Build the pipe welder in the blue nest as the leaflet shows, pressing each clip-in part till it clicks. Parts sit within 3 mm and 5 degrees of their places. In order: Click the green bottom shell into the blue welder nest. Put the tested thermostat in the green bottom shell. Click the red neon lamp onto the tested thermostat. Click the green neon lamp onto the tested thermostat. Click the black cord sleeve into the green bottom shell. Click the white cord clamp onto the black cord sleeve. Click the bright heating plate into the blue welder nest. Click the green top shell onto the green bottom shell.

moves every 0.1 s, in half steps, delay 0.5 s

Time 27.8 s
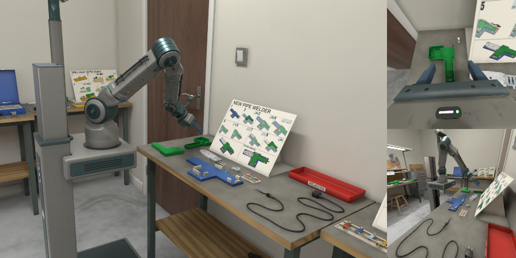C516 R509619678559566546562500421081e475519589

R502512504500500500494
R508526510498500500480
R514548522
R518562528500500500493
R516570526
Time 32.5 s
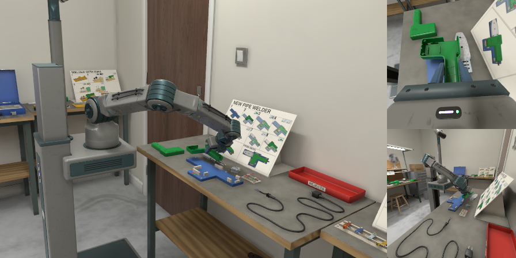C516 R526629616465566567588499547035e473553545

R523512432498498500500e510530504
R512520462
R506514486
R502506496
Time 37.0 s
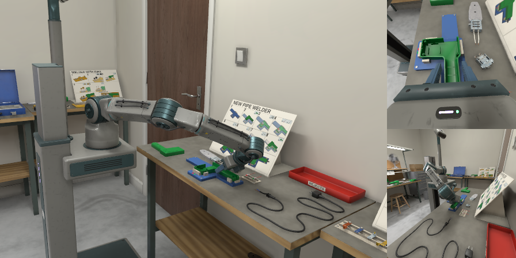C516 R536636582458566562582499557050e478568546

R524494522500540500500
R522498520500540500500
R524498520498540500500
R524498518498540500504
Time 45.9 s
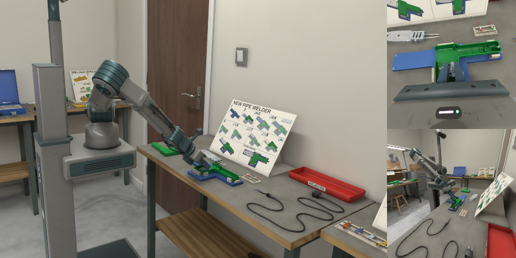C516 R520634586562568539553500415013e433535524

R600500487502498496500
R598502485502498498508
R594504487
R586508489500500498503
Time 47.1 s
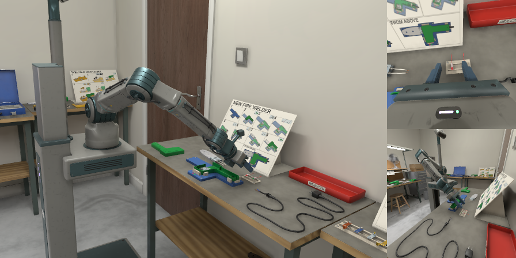C516 R562632579562566542556500417050e458542535

R514520514500498498464
R514530514
R508530506
R502520502
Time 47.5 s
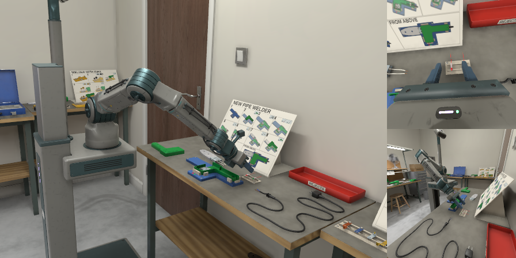C516 R563632579562566542556500417050e458542535

hold
hold
hold
hold
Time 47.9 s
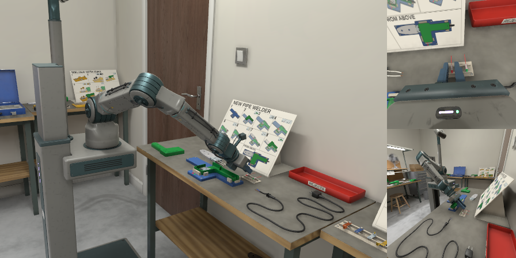C516 R565637582562565543557500418014e461547535

hold
hold
hold
hold
R500500502500500500486
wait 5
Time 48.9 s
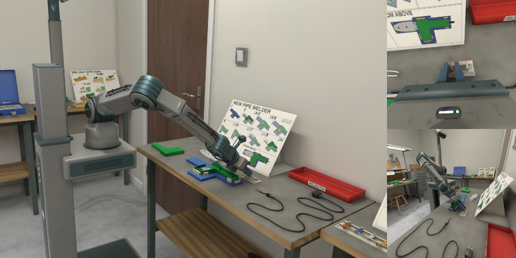C516 R565638582563565543557500418014e461548535

R498486500
R492470500
R468454502
R440452505
R416464505
R402480507502500500500
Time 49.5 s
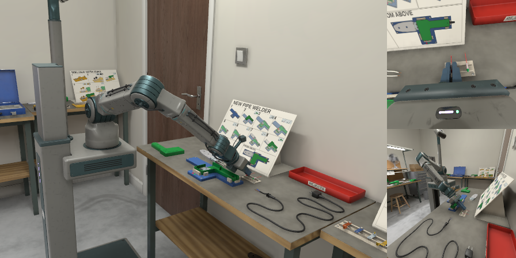C516 R565637582563565543557500418004e461547535

R396492509
R392496509
R392498509
R394500509
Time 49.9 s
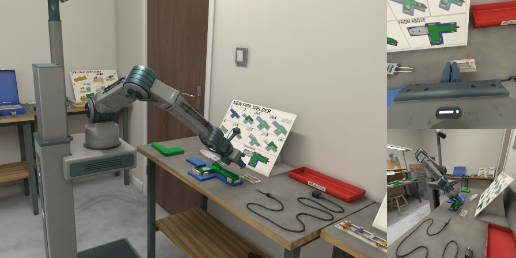C516 R554629583563566542556499417004e452537533

R398504509e432492477
R408508509
R432514507
R460518506
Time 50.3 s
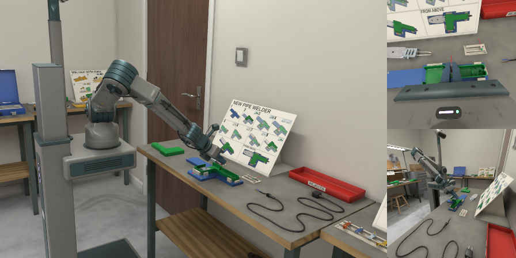C516 R532628585563565542556500417004e436534526

R484512502
R494504502500498500500
hold
hold
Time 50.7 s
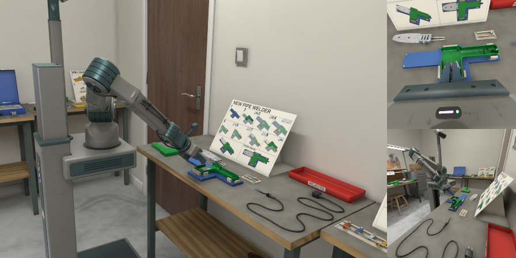C516 R514629586563565542556500417004e425533522

hold
hold
hold
hold
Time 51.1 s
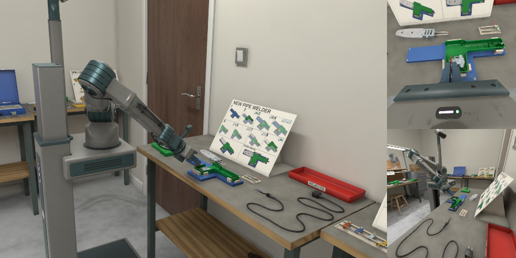C516 R511631587562565543557500418004e422535520

hold
R502504498
R502508496
R500510498
R498510500
R498508500
R500506500
hold
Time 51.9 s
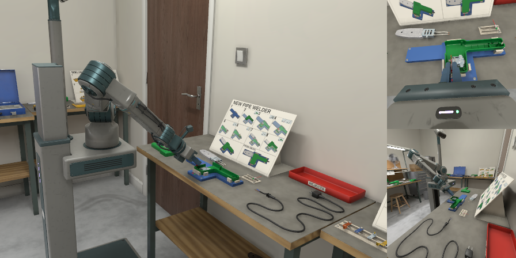C516 R511631587562565543557500418004e422535520

hold
hold
hold
hold
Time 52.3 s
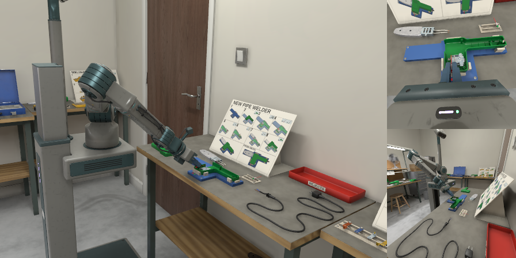C516 R511633586562565543557500418004e423538519

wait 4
R500502500
hold
R500504500
hold
R500502500
hold
hold
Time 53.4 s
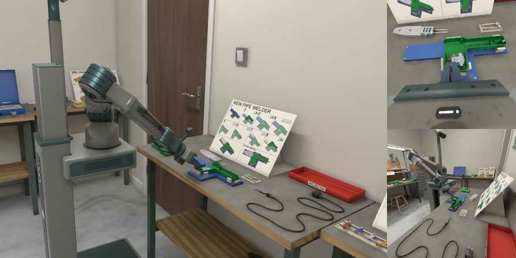C516 R511634586562565543557500418004e423538519

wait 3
R500500500
hold
R500500500498500502510
R500500500498500500506
R502500500500500500500
R500500500
hold
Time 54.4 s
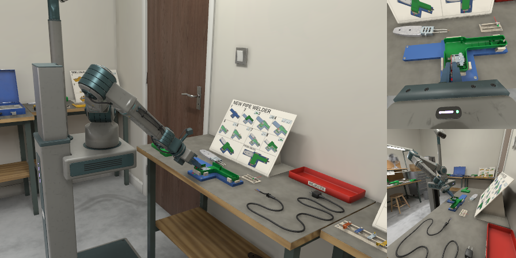C516 R511634586562565543557500418004e423538519

hold
hold
R504486498
R514474496500500500507
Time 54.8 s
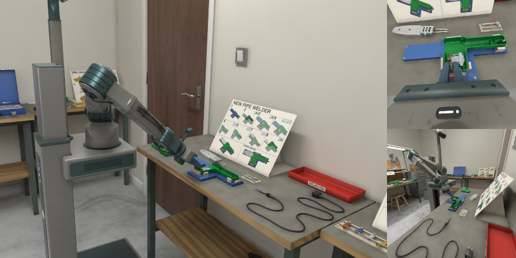C516 R511634586562566543557500418010e423538519

R544476489
R576486481500500500508
R598494477
R604498475500500500508
R606500475
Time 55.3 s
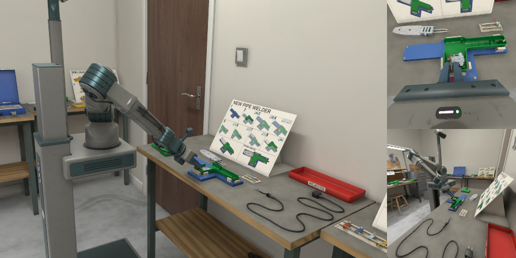C516 R512632586562566543557500418012e423535521

R608500473500502500508
R608500473
R606500473498502500507
R600504475
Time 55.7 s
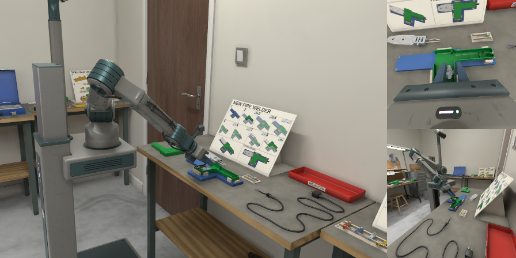C516 R525629583562566543557500418025e431535523

R592508477
R568514483
R542514488
R518510494
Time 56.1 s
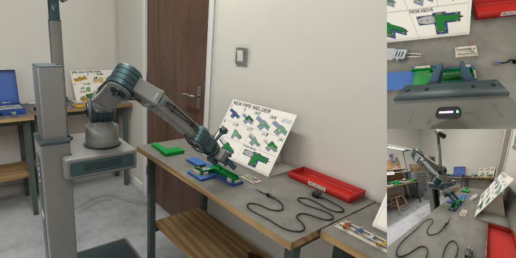C516 R550629576562566543557501418048e449539530

R506504498500502500503
hold
hold
hold
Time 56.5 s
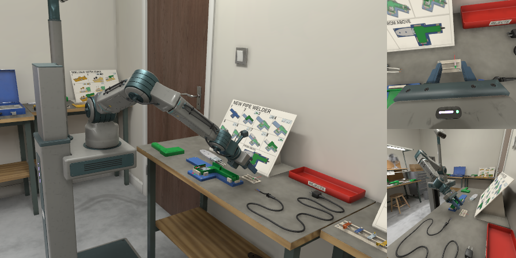C516 R567631572562566543556500417048e459545534

hold
hold
R506510506500498498470
R514520512500498498463
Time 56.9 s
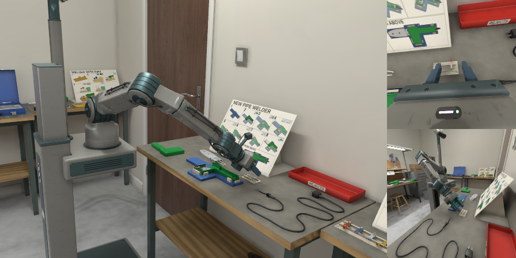C516 R568632571562566542556500417051e460545535

R512530512
R508528508
R502518502
hold
hold
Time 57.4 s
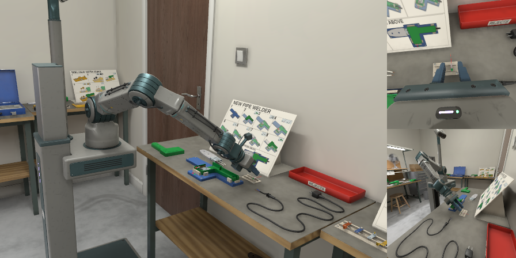C516 R570634572563565543556500417014e461547535

hold
hold
hold
hold
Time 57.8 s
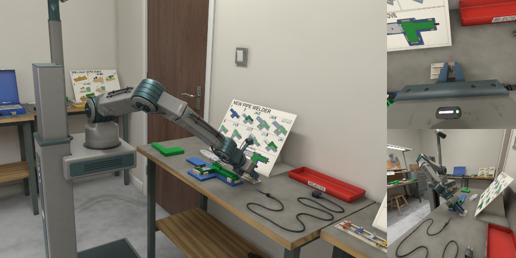C516 R571638573563565543556500417014e463551535

hold
hold
R500500500500500500486
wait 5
R498484500
R490466502e486476498
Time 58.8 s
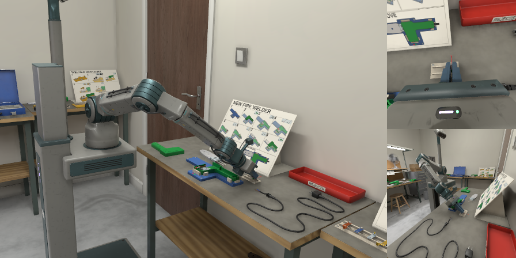C516 R571638573563565543556500417004e463551535

R464454506
R434454511502500502500
R408466515504498502500
R394482517504498502500
R388494519504498502500
R386496521504500504500
R386498521504500504500
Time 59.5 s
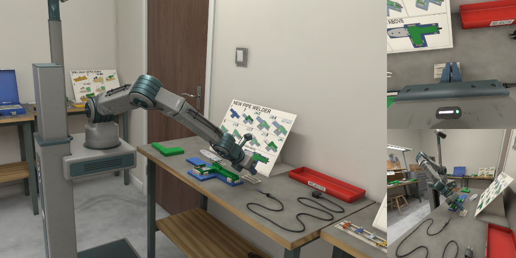C516 R566631574563565542556500417004e456543533

R388500519504498504500
R392502517506498502500
R402506517504498502500
R426514513
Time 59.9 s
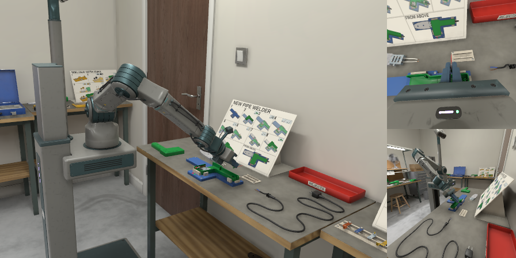C516 R547628577562565544556502417004e444537528

R456518509
R482514504502500502500
R494506502
hold
